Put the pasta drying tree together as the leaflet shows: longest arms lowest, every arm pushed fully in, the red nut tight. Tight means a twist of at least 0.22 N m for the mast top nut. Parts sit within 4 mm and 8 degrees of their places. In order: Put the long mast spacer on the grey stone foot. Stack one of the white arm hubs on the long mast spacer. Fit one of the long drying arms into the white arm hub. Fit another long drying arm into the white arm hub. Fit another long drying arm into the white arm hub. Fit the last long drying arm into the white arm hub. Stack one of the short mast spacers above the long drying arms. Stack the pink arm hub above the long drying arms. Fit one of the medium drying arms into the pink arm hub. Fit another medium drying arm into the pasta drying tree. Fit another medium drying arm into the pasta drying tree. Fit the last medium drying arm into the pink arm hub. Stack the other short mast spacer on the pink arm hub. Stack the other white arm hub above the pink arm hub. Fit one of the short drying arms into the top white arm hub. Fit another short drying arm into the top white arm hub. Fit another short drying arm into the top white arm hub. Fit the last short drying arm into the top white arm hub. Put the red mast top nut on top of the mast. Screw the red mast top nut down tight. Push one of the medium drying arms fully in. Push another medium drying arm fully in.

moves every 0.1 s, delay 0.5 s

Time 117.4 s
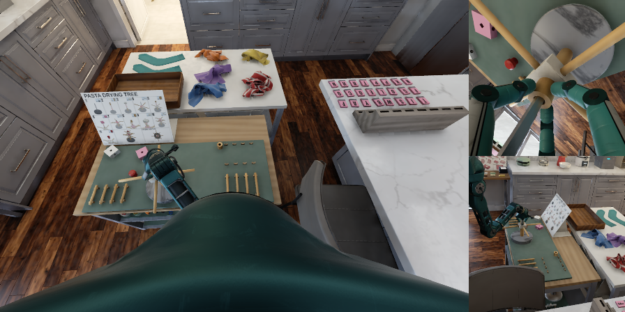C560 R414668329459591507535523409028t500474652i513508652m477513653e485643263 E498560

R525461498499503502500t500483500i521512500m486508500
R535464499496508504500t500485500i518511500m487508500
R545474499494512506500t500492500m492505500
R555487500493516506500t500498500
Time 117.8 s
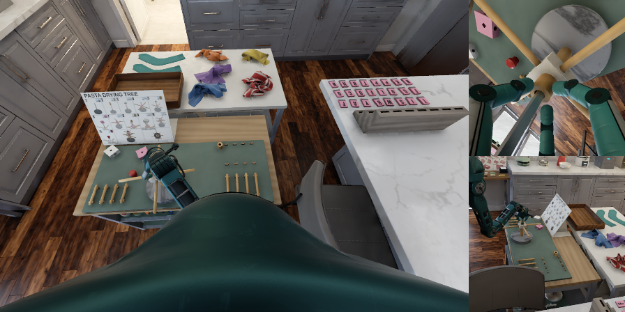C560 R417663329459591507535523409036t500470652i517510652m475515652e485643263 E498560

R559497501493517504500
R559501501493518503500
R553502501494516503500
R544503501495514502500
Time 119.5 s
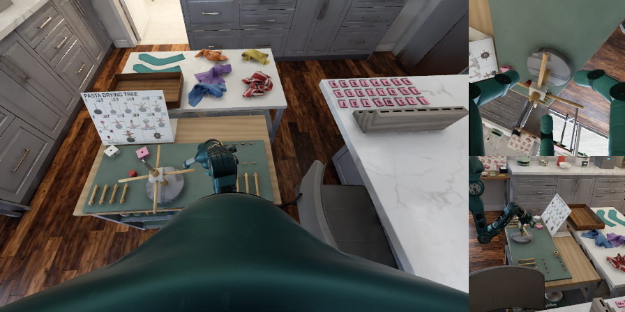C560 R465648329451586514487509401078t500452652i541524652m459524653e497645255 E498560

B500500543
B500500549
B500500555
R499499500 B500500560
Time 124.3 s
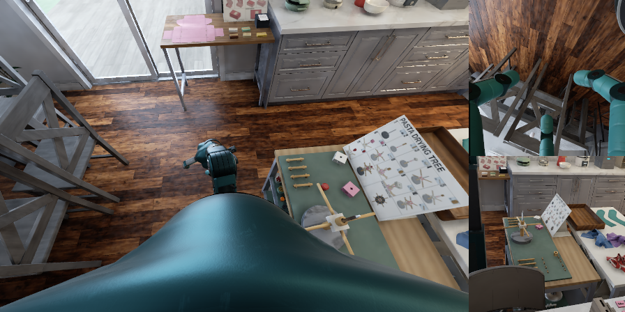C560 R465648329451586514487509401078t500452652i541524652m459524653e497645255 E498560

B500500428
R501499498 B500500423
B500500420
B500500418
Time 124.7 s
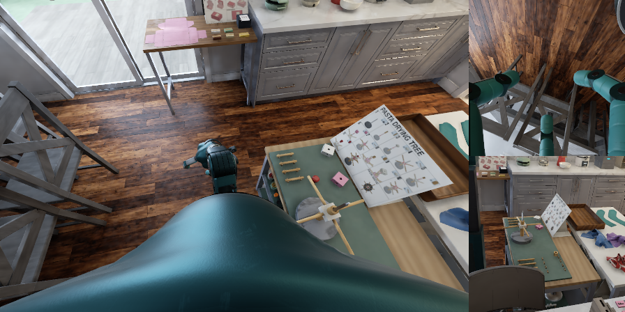C560 R465648329451586514487509401078t500452652i541524652m459524653e497645255 E498560

B500500419
B500500422
B500500426
B500500432
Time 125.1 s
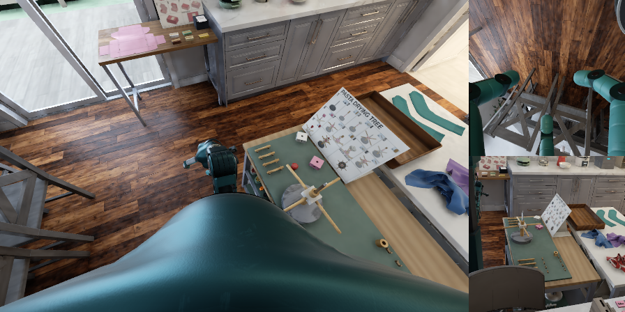C560 R465648329451586515487509401078t500452652i541524652m459524653e497645256 E498560

B500500441
B500500451
B500500462
R499500500 B500500474
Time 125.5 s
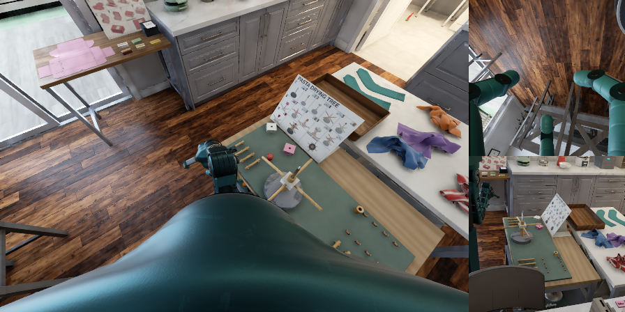C560 R465648329451586514487509401078t500452652i541524652m459524653e497645256 E498560

B500500486
R499500499
R499500500
hold
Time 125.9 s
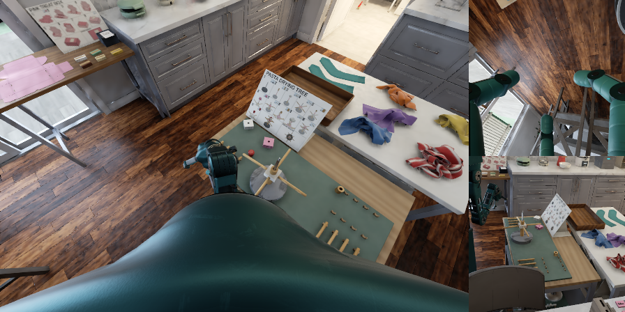C560 R465648329451586514487509401078t500452652i541524652m459524653e497645256 E498560

hold
hold
E497499
E478494
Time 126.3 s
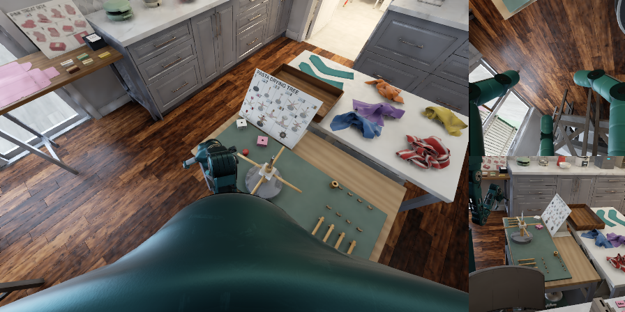C560 R465648329451586514487509401078t500452652i541524652m459524653e497645256 E498560

E448485
E415475
E394468
E394468
E415475
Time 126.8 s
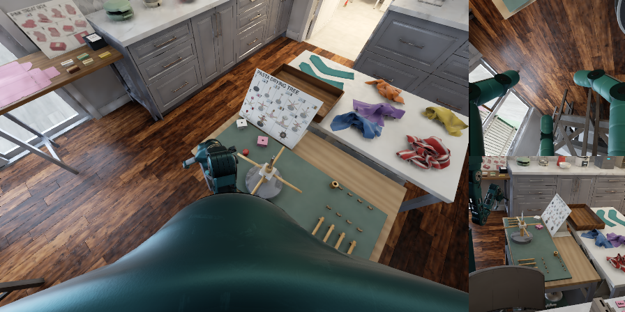C560 R464648329451586514487509401078t500452652i541524652m459524653e497645256 E498560

hold
hold
hold
hold
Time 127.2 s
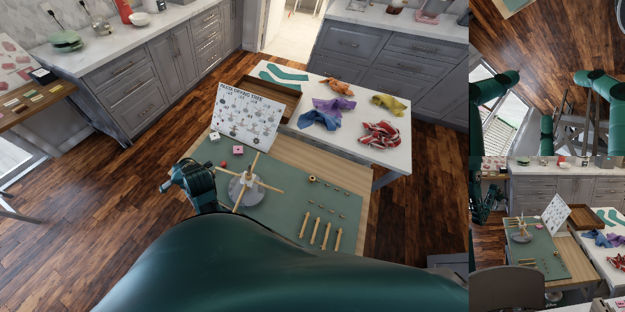C554 R435650311449586497520509403078t500452652i541524652m459524653e490647252 E478554

hold
hold
hold
R503500511499504498500
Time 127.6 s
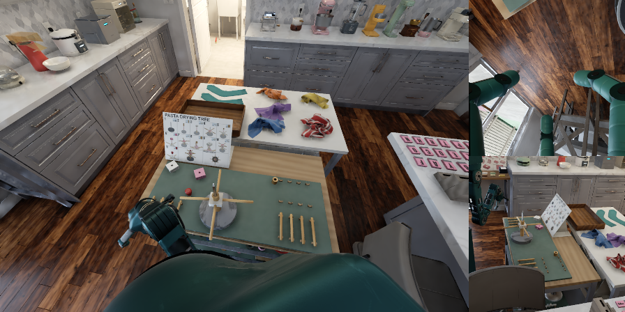C550 R419651293451586486542509410078t500452652i541524652m459524653e486648249 E465550

R506499524499508495500
R509499539498513493500
R511499549497516491500
R512499556496518489500
R513498558496519489500
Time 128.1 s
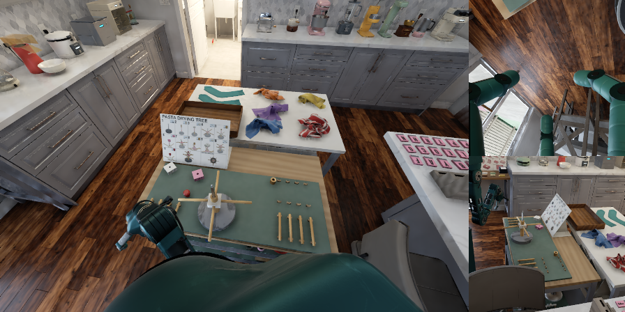C550 R419651294452586486541508409078t500452652i541524652m459524653e485648249 E465550

R515498559496520488500
R515497559495521488500
R515497559495521489500
R515497558496520489500
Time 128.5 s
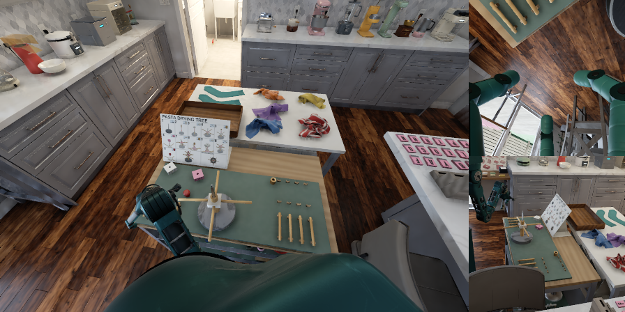C550 R424651313460591492522500402078t500452652i541524652m459524653e477645262 E465550

R515497557496519489500
R515496555497519489500
R515496554498519489500
R515496553499518490500
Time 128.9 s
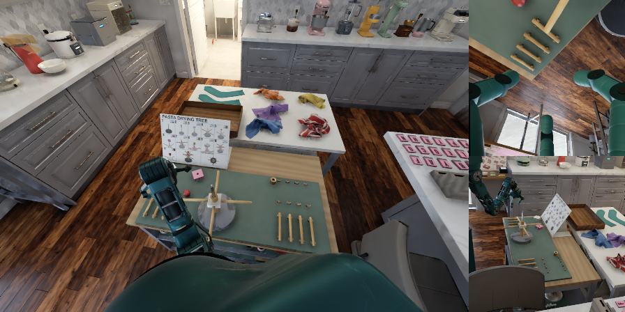C550 R430650337473596494492491401078t500452652i541524652m459524653e469636280 E465550

R515496552500517491500
R515497548502515492500
R513497542504512493500
R511497535504509495500
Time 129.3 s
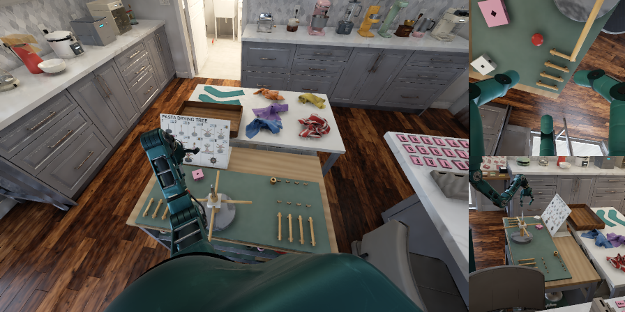C550 R437649360486599493464489407078t500452652i541524652m459524653e464622297 E465550

R508497526504506497500
R506498518504504498500
R503500510503502499500
R500500504
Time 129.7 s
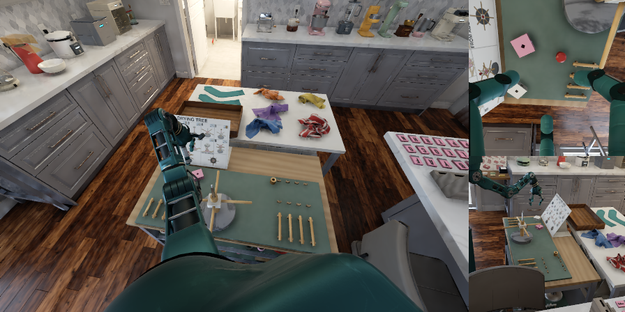C550 R444647380497600495444494417078t500452652i541524652m459524653e462605310 E465550

hold
hold
R500501500
R500505500e500506500
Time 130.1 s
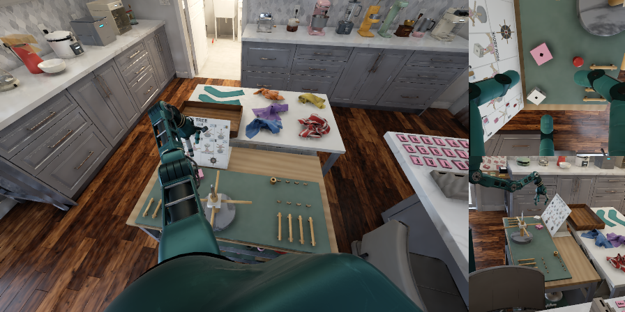C550 R446646388500600499438499421078t500452652i541524652m459524653e461596314 E465550

R500511500e500512500
R500517500e500518500
R500521500e500521500
R500526500e500523499
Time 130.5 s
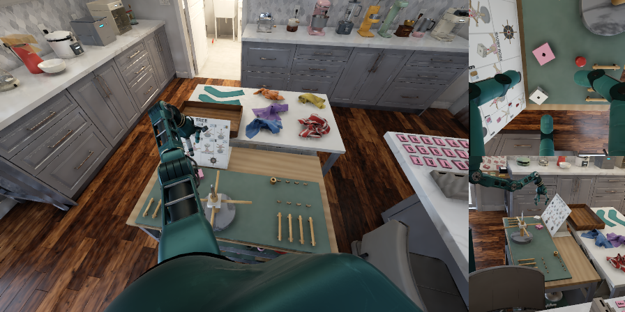C550 R446647389500600500438500421078t500452652i541524652m459524653e461596314 E465550

R500528500e500523499
R500525500e500522500
R500522500e500522500
R500521500e500522500
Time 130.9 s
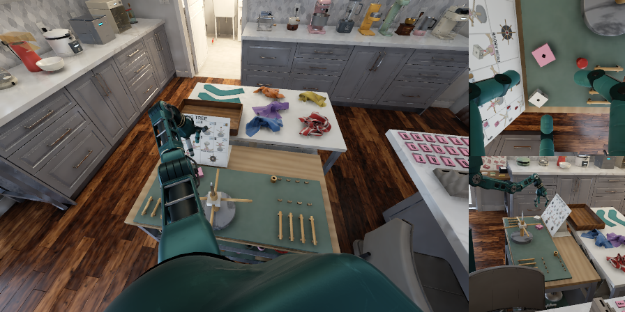C550 R446647388500600500438500421078t500452652i541524652m459524653e461596314 E465550

R500522500e500522500
R500521500e500522500
R500521500e500522500
R500521500e500522500
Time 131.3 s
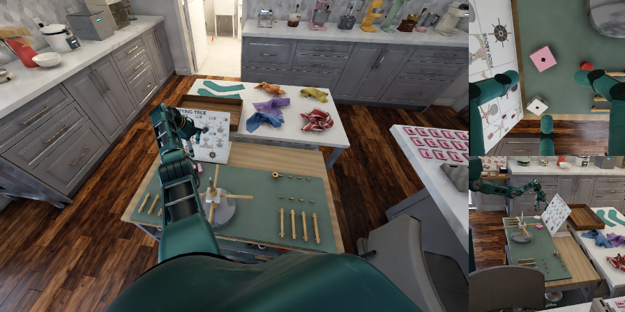C550 R446648388500600500438500421078t500452652i541524652m459524653e461597314 E465550

R500522500e500522500
R500522499e500522500
R500520500e500521500
R500521500e500521500
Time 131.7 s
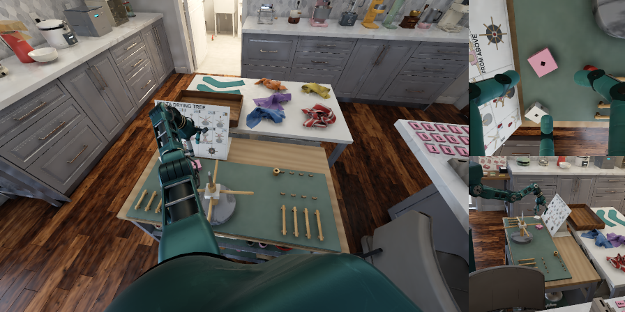C550 R446648389500600500438500421078t500452652i541524652m459524653e461597314 E465550

R500522500e500521500
R500521500e500521500
R500521500e500522500
R500521500e500522500
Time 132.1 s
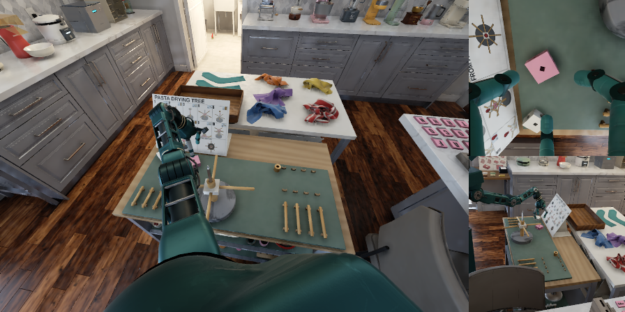C550 R446648388500600500438500421078t500452652i541524652m459524653e461597314 E465550

R500518500e500521500
R500513500e499518500
R500507500e499511500
hold
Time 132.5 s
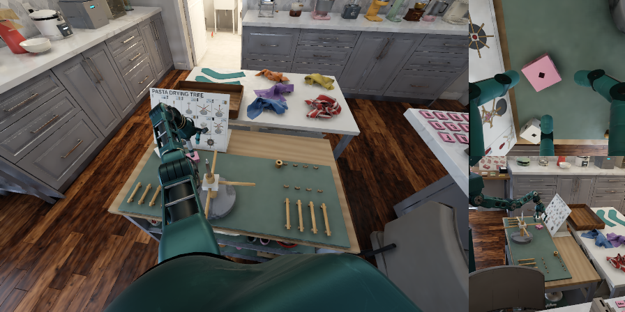C550 R446648389500600500438500421078t500452652i541524652m459524653e461597314 E465550

hold
hold
hold
R500510499500501500500
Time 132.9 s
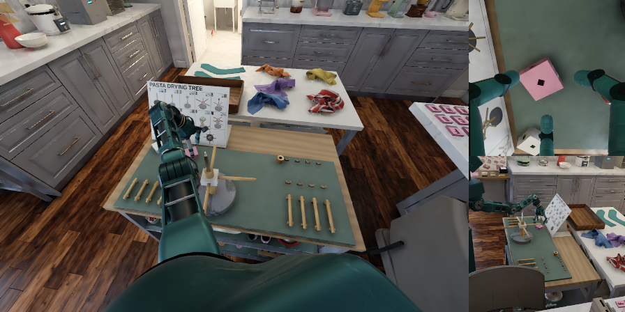C550 R446647388500600500438500421078t500452652i541524652m459524653e461596314 E465550

R500518499
R500523499
R500521500
R500518500
R500513500
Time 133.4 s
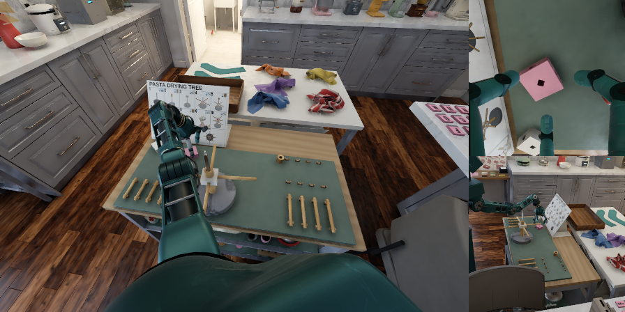C550 R446647389500600500438500421078t500452652i541524652m459524653e461597314 E465550

hold
R500502500
hold
hold
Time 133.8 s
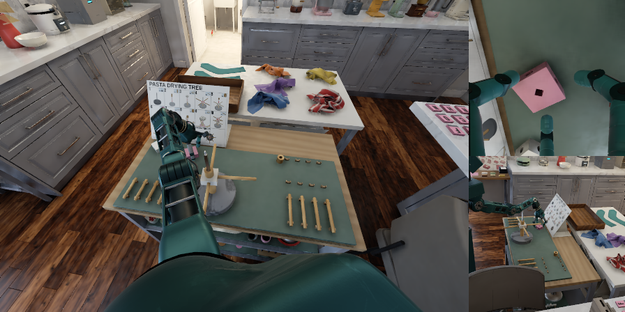C550 R446656388500600500438500422078t500452652i541524652m459524653e461598314 E465550

hold
hold
Rt500505500i496498500m504497500
hold
Rt500505500i496498500m504497500
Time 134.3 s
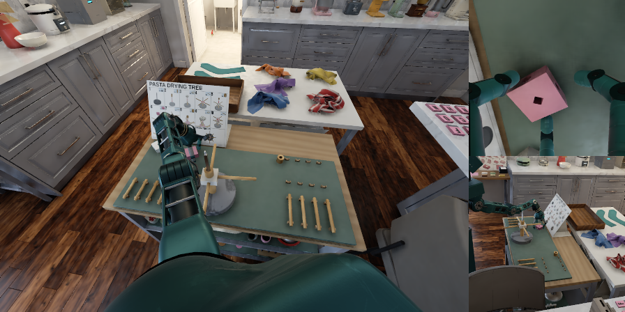C550 R446658388500600500438500422078t500452652i541524652m459524653e461598314 E465550

Rt500505500i496498500m505497500
Rt500505500i496498500m505497500
Rt500499500i496498500m501499500
Rt500499500i496498500
Ri496497500
Ri496497500
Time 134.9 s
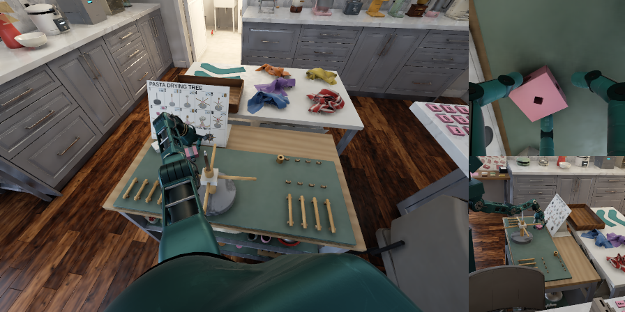C550 R446658388500600500438500422068t500458652i537521652m463521653e461598314 E465550

Ri496498500
Ri496498500
Ri496498500
Ri496498500
Ri496498500
